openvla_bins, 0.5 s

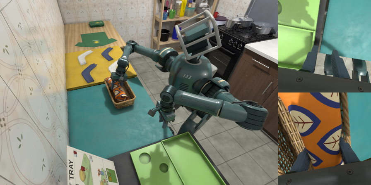R -170 -36 1126, -30 78 55, -87 2 -50, 55. L 124 160 790, -2 74 67, -31 -64 70, 30. Base. Camera 810, 2 -74 -67

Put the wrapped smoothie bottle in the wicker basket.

150 148 159 151 164 89 106 128 128 128 128 128 128 69 128 128 128
